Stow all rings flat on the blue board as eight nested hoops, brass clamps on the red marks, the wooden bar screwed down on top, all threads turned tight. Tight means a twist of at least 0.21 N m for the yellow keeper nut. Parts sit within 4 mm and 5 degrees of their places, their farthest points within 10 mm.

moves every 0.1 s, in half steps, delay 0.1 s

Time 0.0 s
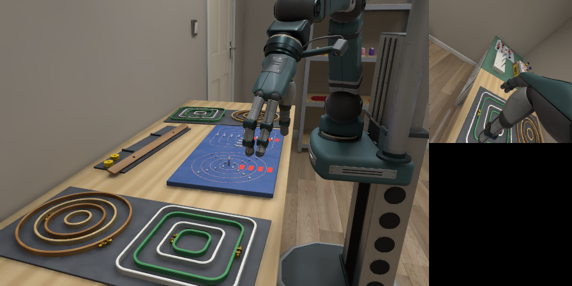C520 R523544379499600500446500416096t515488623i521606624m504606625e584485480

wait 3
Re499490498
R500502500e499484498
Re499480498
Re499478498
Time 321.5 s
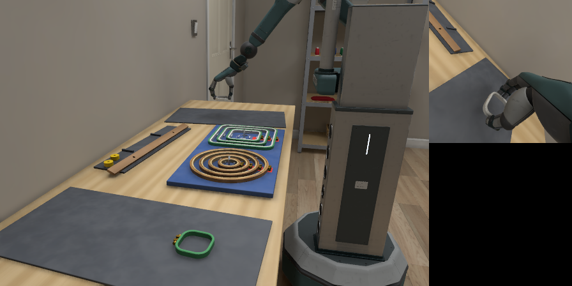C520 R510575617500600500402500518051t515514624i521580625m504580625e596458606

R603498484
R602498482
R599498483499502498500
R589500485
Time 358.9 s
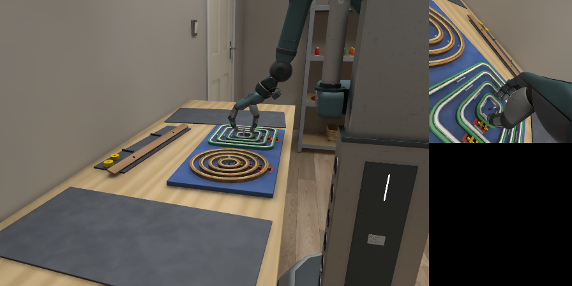C520 R526586531499600505402498519044t515518624i521576625m504578625e582450519

R500520500
R500518500
R500512500
hold
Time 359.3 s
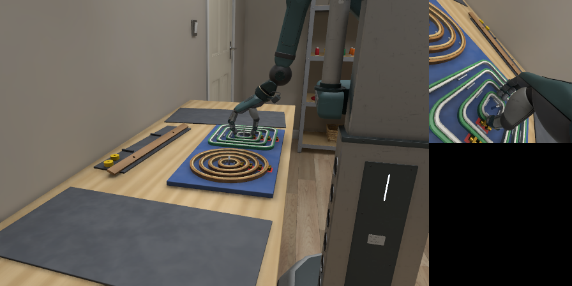C520 R525589531499600505402498519048t515515624i521578625m504578625e579452520

Rt500500501
hold
R502508499500500500500m500501500
hold
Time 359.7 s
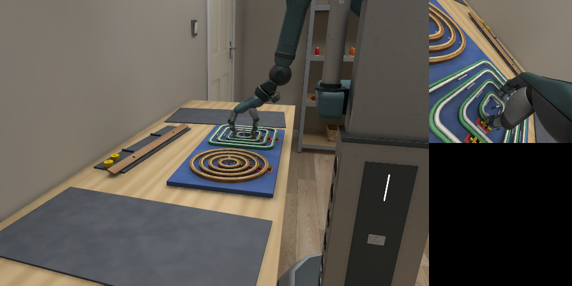C520 R525589531500600505402499519047t515516624i521578625m504578625e579452520

hold
R502510499498504501500
R501510502496506501500t501499500
R501508502495508504500
R503508501493510505500m500501501
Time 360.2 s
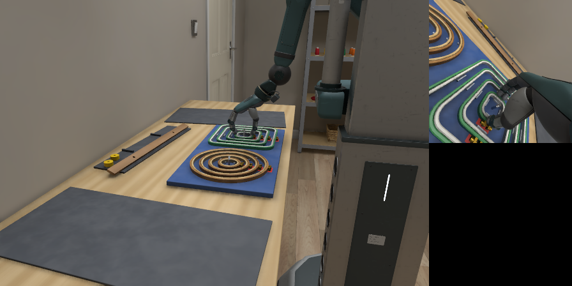C520 R525589531500600503402499522048t514515624i521578625m504578625e579452520

R503508501493512503500
R503508501493510503500
R503508501494510502500t503500500
R503510501494508500500
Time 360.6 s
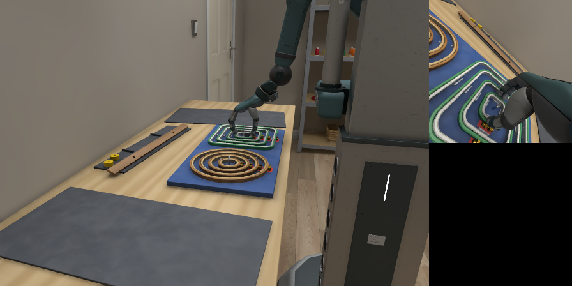C520 R525589531498600498404498529048t514515624i521578625m504578625e579453520

R503510501496506500500
hold
hold
R502502499t502502501m499501502
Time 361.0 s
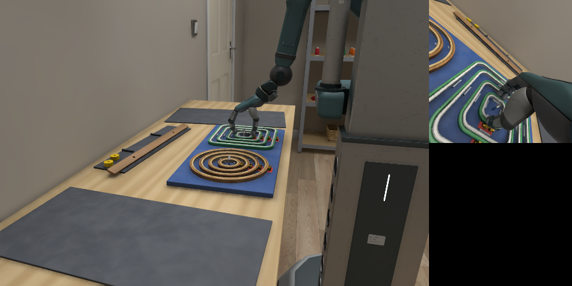C520 R525589531497600496405498532049t515514624i521578625m505578625e579453521

R502494499
R502484499499500498500t500501500
R502474499502498499500t499500499
R502460499504494499500m500499499
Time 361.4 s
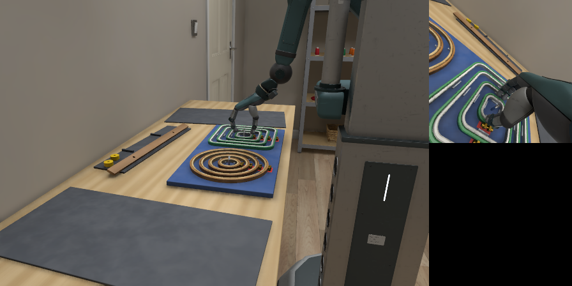C520 R525587531498600496405499532048t517516625i521578625m504579627e580451520

R500450500505492496500t499499500
R500456500503494497500
R500470500504496499500
R499486498
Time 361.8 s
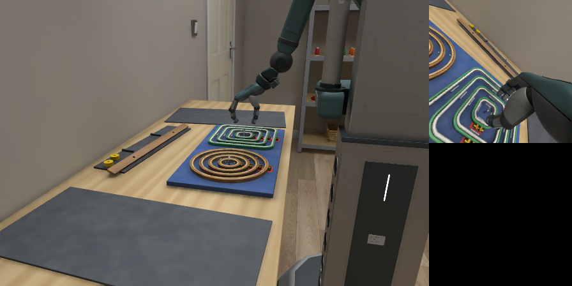C520 R526578531499600499404500528048t516515624i521578625m504578626e588445518

hold
R500500500
R500500500500500500500
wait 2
R500506500
R500514500
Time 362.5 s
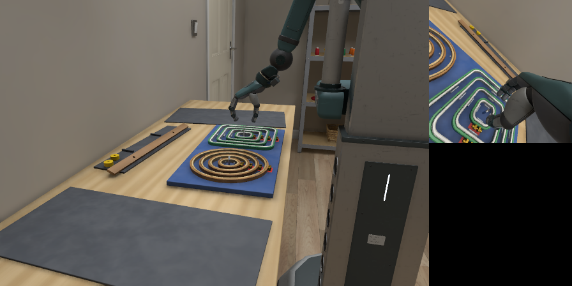C520 R526577531500600500404500527048t516515625i521578625m504578626e590444517

R498520501
R500522500
R501522502
R501522502
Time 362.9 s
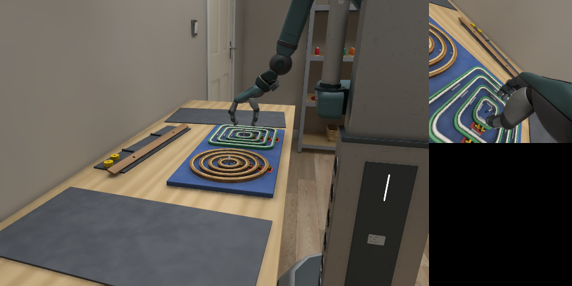C520 R526581531500600500404500527048t516515625i521578625m504578626e586446518

R500522500
R500522500
R500522500
R502522499
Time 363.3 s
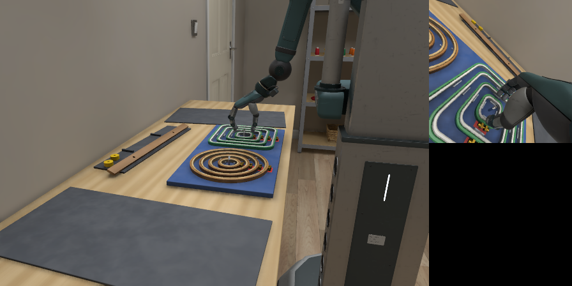C520 R525586531500600500404500527048t516515625i521578625m504578626e582450519

R500520500
R500518500
hold
R502508499
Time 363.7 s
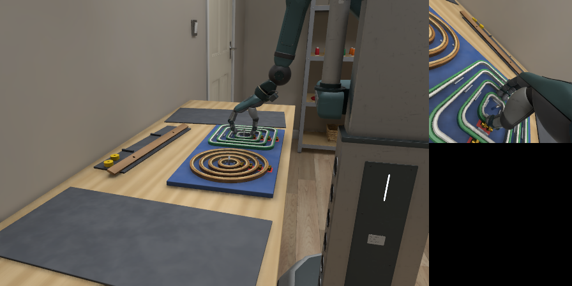C520 R525589531499600500404499527048t516515624i521578625m504577625e579452520

hold
Rt499501500m500502501
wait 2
R502508499497502499500m501502501
R502508499496504501500
R501508502496506501500m500503501
R500508500494508502500
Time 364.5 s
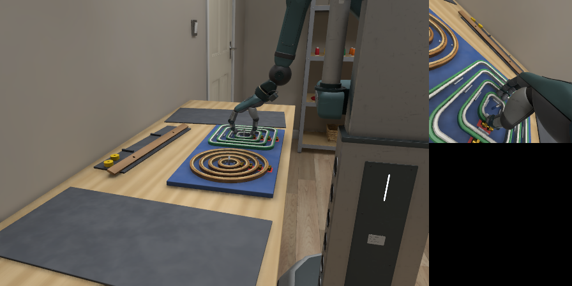C520 R525589531499600499404499529047t515515624i521578625m505577625e579452520

R500508500494508502500
R500508500496506501500m500504502
hold
Rt502501500
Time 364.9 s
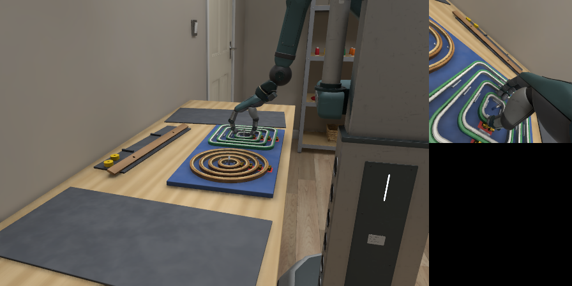C520 R525589531497600496406499533047t513515624i521578625m505577625e579453521

R502508499m499505502
Rt502501500
Rt502501500
hold
R500506500t502501500m499506501
R500498500
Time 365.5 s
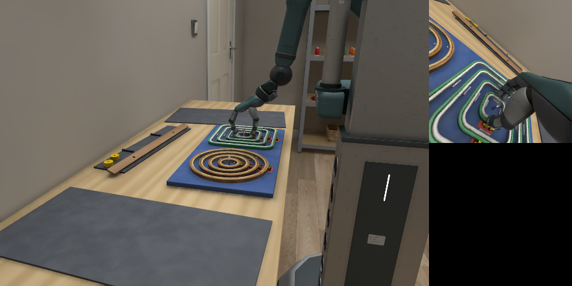C520 R525589531497600496406499533047t514516624i521578625m504577625e579453521

R500490500t502494500i500506500m499512501
R496484501499498492500t500492500i500507500m500514501
R494484502500494483500m500505500
R491488504500490477500m501498499
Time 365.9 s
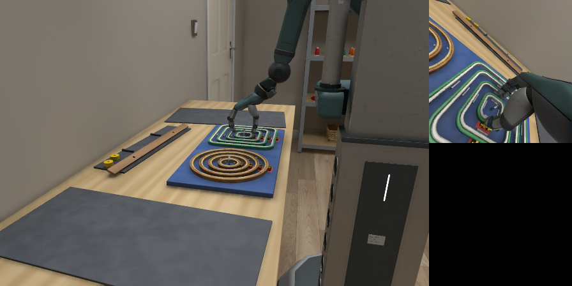C520 R525587531501600496405503532061t516510624i521584625m503589626e581451520

R490490506500488472500
R493496505500490478500
R497502503499494487500m500499500
hold
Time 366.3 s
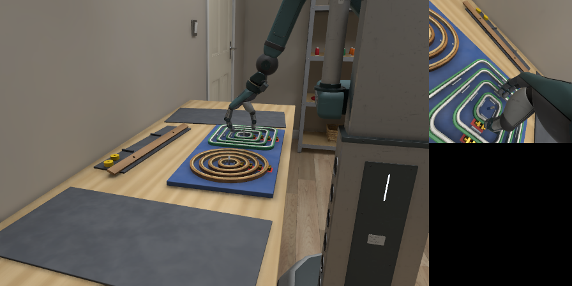C520 R524586532518598496405518525062t515508624i521585625m504586625e582450520

hold
hold
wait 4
R502506499
R502512499
